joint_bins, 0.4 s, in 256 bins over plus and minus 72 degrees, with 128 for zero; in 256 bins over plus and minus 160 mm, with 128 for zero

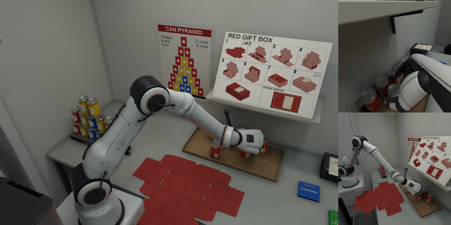R joints 38 36 104 149 18 -106, 701 -401 127, 65 21 -73, 31 -95 0, 41, tips 21 23 176, 21 110 178, 9 62 105, -14 58 94, -30 55 85. Torso joints 525. Base. Camera -332 -517 1011, 72 38 -58, 42 -90 -6

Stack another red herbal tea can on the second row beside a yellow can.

128 132 128 133 132 121 76 128 130 128 128 127 128 128 128 128 128 128 128 128 128 128 128 128 128 128
